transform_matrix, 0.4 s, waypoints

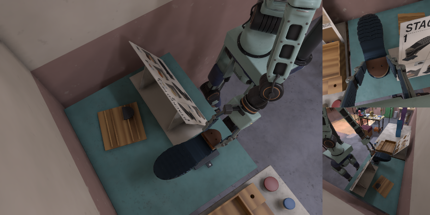R 374 240 213, 56 1 -83, 7 -100 3, 64. Base. Camera 651 408 1130, -16 -36 -92, -88 47 -3
matrix: 0.828 0.075 0.555 0.374 0.081 -0.997 0.013 0.240 0.554 0.034 -0.832 0.213; gripper: 0.064
base: 0.000 0.000 0.000

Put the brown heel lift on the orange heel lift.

matrix: 0.829 0.076 0.555 0.374 0.082 -0.997 0.013 0.240 0.554 0.034 -0.832 0.205; gripper: 0.054
